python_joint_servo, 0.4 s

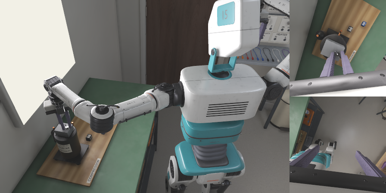R joints -13 141 58 96 -33 108 -130, 305 -214 535, 0 0 -100, 0 -100 0, 128. L joints 76 126 -77 84 -82 93 -27, 101 714 242, 0 0 -100, 25 -97 0, 21. Torso joints 396. Base. Camera -724 406 1090, 76 -8 -64, -10 -99 0
right.servo_j([-0.231, 2.464, 1.021, 1.683, -0.572, 1.888, -2.264])
right.gripper.move(0.128)
left.servo_j([1.329, 2.203, -1.344, 1.470, -1.435, 1.615, -0.465])
left.gripper.move(0.021)
torso.move(0.396)
base.move(0.000, 0.000, 0.000)

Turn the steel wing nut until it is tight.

right.servo_j([-0.230, 2.464, 1.021, 1.681, -0.572, 1.891, -2.265])
left.servo_j([1.311, 2.254, -1.219, 1.553, -1.411, 1.720, -0.412])
left.gripper.move(0.047)
